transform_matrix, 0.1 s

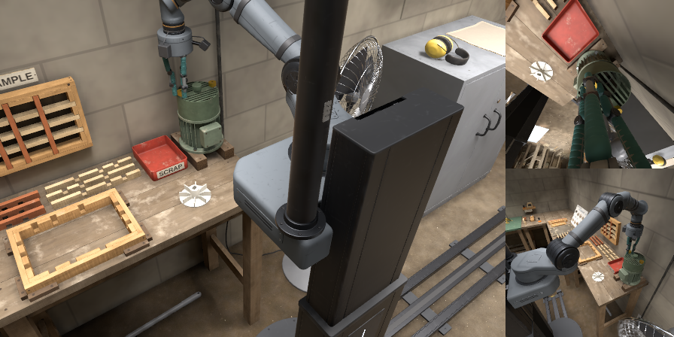R 671 33 258, 1 0 -100, 100 4 1, 24. Base. Camera -424 538 915, 63 -45 -64, -58 -81 1
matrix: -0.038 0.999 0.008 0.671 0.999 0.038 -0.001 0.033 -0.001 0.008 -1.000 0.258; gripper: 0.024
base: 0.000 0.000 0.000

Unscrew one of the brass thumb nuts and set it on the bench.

matrix: -0.525 0.851 0.007 0.670 0.851 0.525 -0.009 0.033 -0.011 0.001 -1.000 0.258; gripper: 0.019
